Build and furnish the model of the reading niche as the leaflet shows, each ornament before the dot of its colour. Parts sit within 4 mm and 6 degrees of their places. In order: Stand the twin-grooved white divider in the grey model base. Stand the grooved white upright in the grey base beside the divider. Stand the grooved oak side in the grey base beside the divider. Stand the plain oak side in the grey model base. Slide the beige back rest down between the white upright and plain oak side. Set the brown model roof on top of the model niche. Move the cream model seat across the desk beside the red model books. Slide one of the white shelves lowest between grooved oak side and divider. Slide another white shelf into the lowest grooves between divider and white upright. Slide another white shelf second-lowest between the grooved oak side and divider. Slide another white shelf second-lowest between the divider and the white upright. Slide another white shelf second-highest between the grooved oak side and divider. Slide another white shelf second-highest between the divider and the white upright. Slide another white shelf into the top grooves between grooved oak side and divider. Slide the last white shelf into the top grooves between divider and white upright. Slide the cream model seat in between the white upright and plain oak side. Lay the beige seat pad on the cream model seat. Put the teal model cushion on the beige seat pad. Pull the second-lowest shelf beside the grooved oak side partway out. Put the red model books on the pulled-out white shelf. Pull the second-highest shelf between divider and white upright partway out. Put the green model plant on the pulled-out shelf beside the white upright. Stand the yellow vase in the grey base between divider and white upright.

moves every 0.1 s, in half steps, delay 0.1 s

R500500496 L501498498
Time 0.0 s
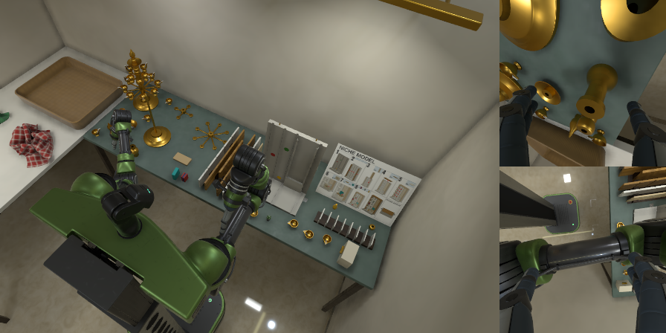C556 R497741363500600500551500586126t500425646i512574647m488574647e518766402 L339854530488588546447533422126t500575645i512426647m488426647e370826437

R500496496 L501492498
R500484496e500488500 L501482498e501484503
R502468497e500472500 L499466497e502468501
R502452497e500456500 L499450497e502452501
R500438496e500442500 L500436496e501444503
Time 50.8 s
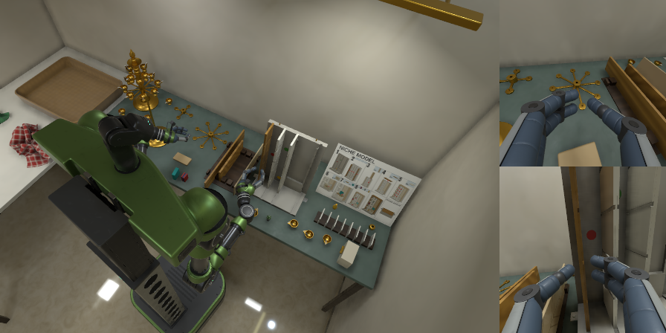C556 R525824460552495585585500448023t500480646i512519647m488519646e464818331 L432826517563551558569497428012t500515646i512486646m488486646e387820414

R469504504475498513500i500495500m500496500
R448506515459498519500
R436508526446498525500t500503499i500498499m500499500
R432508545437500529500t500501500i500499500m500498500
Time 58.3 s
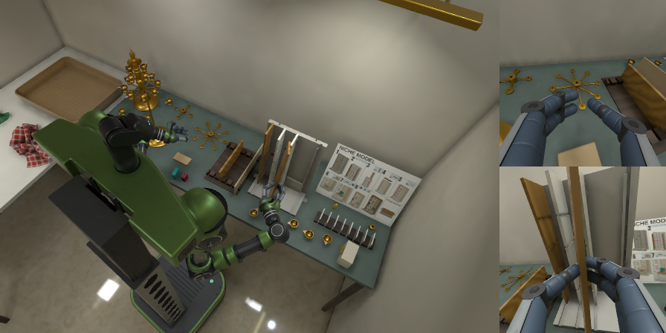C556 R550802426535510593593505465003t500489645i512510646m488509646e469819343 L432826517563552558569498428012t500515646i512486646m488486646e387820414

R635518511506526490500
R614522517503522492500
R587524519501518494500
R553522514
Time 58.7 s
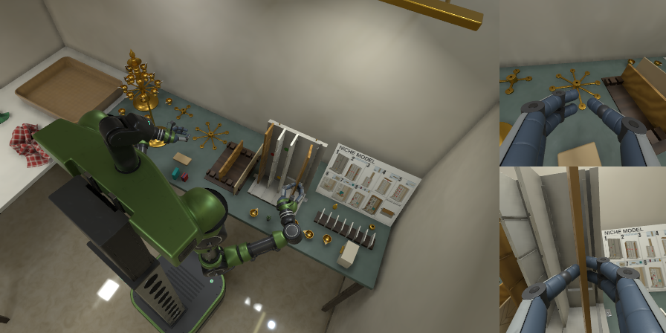C556 R571805428547504588588501453003t500489645i512510646m488509646e480819347 L432826517563552558569498428012t500515646i512486646m488486646e387820414

R524516508
R508508503
R500504500
hold
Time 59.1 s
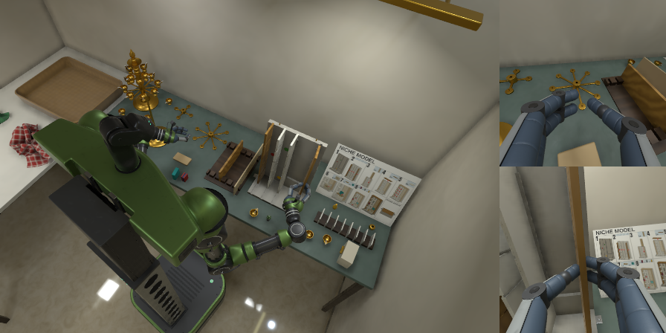C556 R576808430550504587587500450003t500489645i512510646m488509646e482819347 L432826517563552558569498428012t500515646i512486646m488486646e387820414

hold
hold
hold
R501502503502508501500
R505506508503514502500
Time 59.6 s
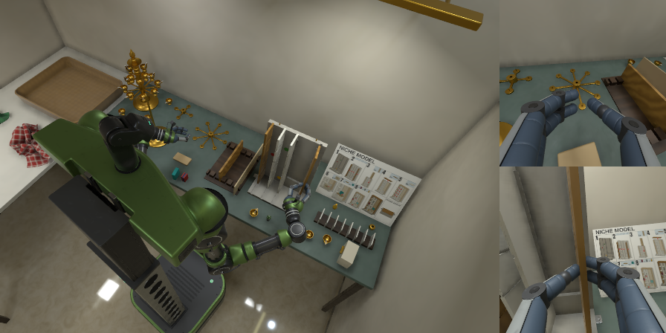C556 R576808430550504586587500450003t500489645i512510646m488509646e482819347 L432826517563552558569498428012t500515646i512486646m488486646e387820414

R507512511505520503500
R507512511505522503500
R502512504
R499510494
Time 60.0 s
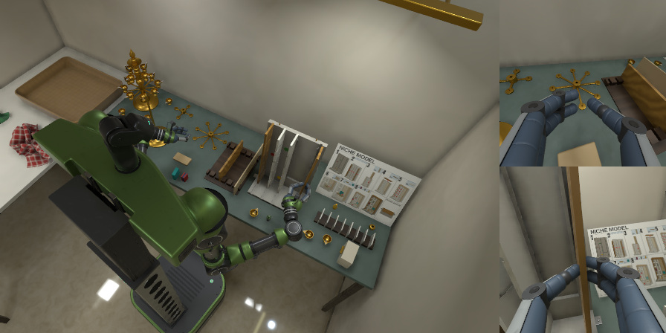C556 R578810432559503581581503441003t500489645i512510646m488509646e478819346 L432826517563552558569498428012t500515646i512486646m488486646e387820414

R499506487
R499504483
R500502481
R500502481
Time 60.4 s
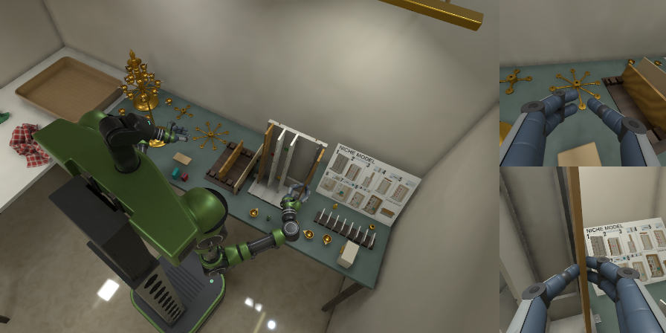C556 R578811430561503579579503439003t500489645i512510646m488509646e477820346 L432826517563552558569498428012t500515646i512486646m488486646e387820414

R498500485
R495500490499502497500
R489500495499502494500i500482491
R485500502500500493500
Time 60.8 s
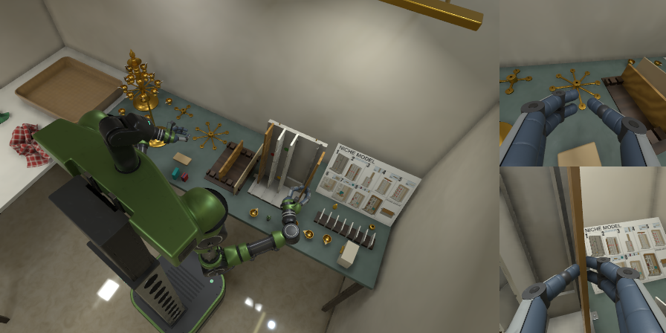C556 R578812428561503579579503439003t500489645i512510646m488509646e476820345 L432826517563552558569498428012t500515646i512486646m488486646e387820414

R483500508500500493500
R485500512501500491500
R494502520505500492500
R506504525508500491500
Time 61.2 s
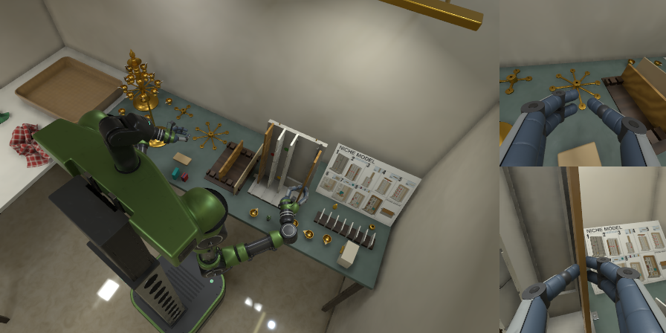C556 R575812430561500579579499439003t500489645i512510646m488509646e475820345 L432826517563552558569498428012t500515646i512486646m488486646e387820414

R511504524509500494500
R508502517
R505500508504500498500
R501498503503500499500
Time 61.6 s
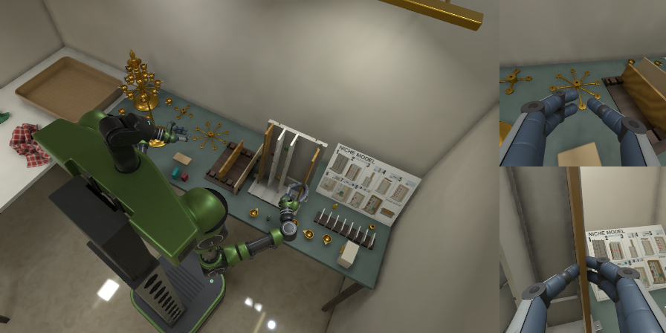C556 R577813433561495579579499439003t500489645i512510646m488509646e477820346 L432826517563552558569498428012t500515646i512486646m488486646e387820414

R500498500
hold
hold
R503498507503500499500
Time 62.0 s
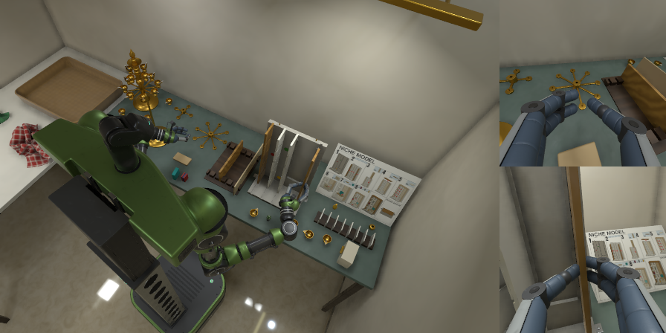C556 R577813434561494579579500439003t500489645i512510646m488509646e477820346 L432826517563552558569498428012t500515646i512486646m488486646e387820414

R508498514
R509498520
R509498520
R508498517
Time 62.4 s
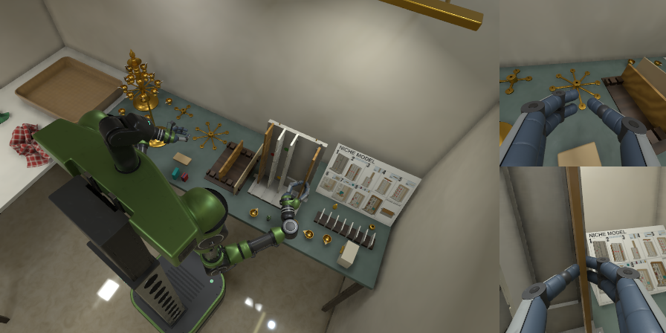C556 R578813436561494579579500439003t500489645i512509646m488509646e479819347 L432826517563552558569498428012t500515646i512486646m488486646e387820414

R508498514
R508498514499500502500
R506496513497500501500
R505498510
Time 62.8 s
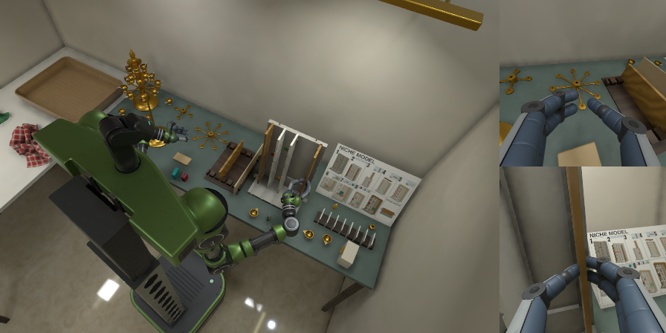C556 R580813439561494579579500439003t500489645i512509646m488509646e481819348 L432826517563552558569498428012t500515646i512486646m488486646e387820414

R503500507497500501500
R502502504
R501502503
Rt500520490
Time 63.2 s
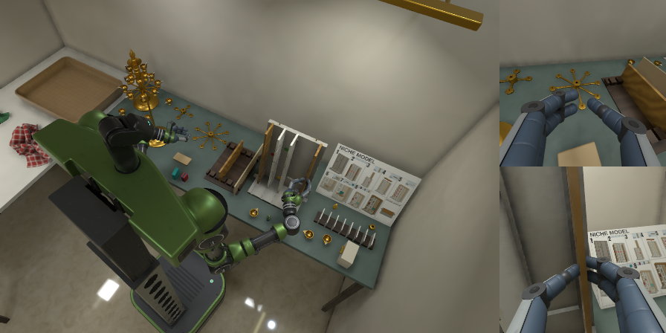C556 R580813440561495579579500439003t500489645i512510646m488509646e482819349 L432826517563551558569498428012t500515646i512486646m488486646e387820414

R501502503
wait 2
Rt500515493i500486494m500487494
R500502500t500505498i500495498m500495498
Rt500499500i500501500m500501500
R498502499t500498500i500502500m500502500
R499500497t500497500i500503500m500503500
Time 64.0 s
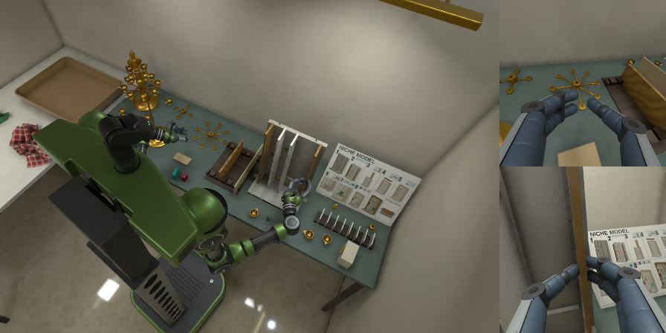C556 R580814440561496579579500439007t500487645i512511646m488511647e482819349 L432826517563552558569498428012t500515646i512486646m488486646e387820414

R497498493t500496500i500504500m500504500
R490498482t500492500i500507500m500508500
R481498469t500494500
R476500459m500505500
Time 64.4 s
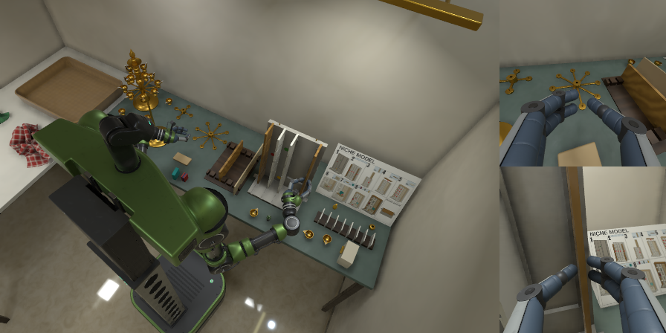C556 R579814438561496579579500439019t500481645i512517646m488517646e481819348 L432826517563552558569498428012t500515646i512486646m488486646e387820414

R475498454
R481500462
R487498475
hold
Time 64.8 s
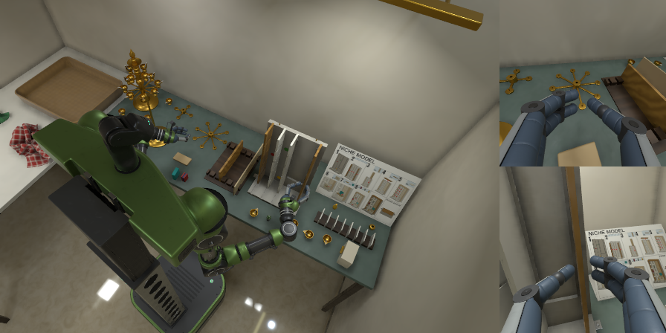C556 R576814432561496579579500439022t500480645i512519646m488519647e476820346 L432826517563551558569498428012t500515646i512486646m488486646e387820414

R495498492
hold
hold
hold
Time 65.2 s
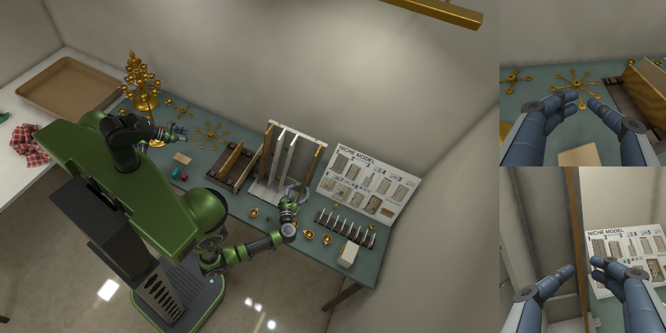C556 R576814431561496579579500439022t500480645i512519646m488520647e475820345 L432826517563552558569498428012t500515646i512486646m488486646e387820414

hold
Rt500504500i500496500m500495500
hold
Ri500496500
Ri500499500
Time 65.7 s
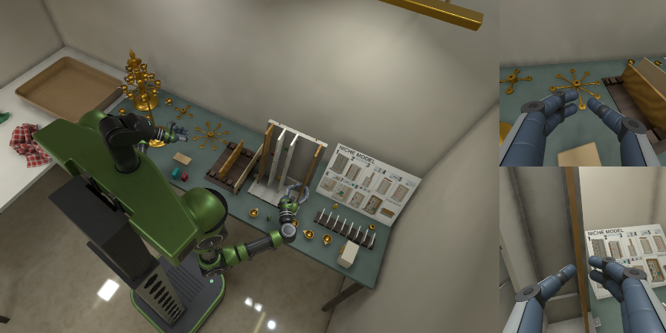C556 R576814431561496579579500439015t500483645i512515646m488515647e475820345 L432826517563552558569498428012t500515646i512486646m488486646e387820414

Rt500506498i500495498m500495498
Rt500501500i500499500m500498500
Rt500505499i500496499m500495499 L510500495496500502500
Rt500497501i500502501m500502501 L531500491490498505500
Rt500498501i500501501 L562502484482498510500
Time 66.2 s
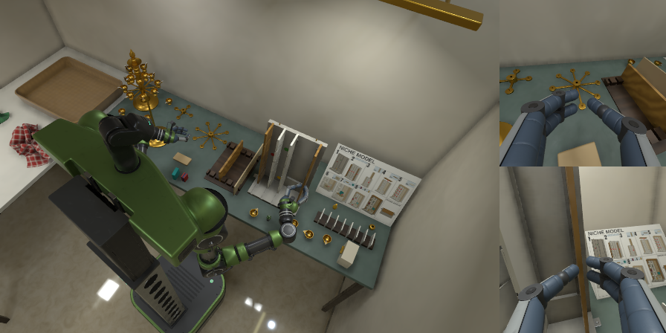C556 R576814431561496579579500439008t500487644i512513646m488512646e475820345 L433826517563553558569497428012t500515646i512486646m488486646e387820414

L595504477472496515500
L618506470465496518500
L632504467461496521500
L637506466460494522500
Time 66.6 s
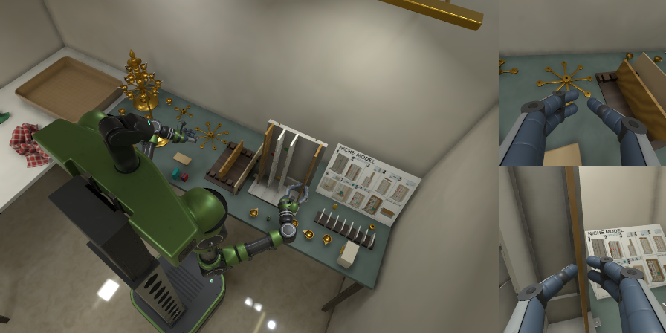C556 R576814431561496579579500439013t500484645i512514647m488514646e475820345 L448828513556566549571492430012t500515646i512486646m488486646e388819419

L640504465460494522500
L639506462460494522500
L639506462461494521500
L638510461461494521500
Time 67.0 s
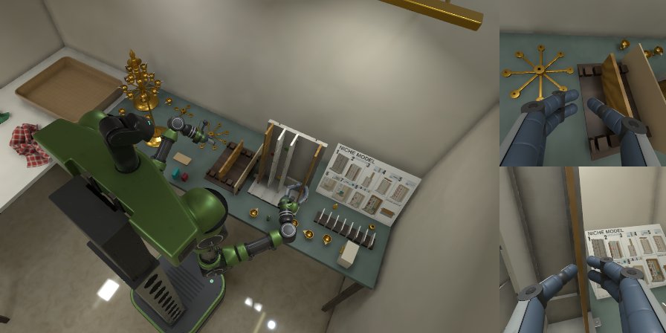C556 R576814431561496579579500439013t500484645i512514647m488514646e475820345 L468829508546581536574486435012t500515646i512486646m488486646e394818428

L638510461461492521500
L638510461460492522500
L639506459460492522500
L636502460463492522500
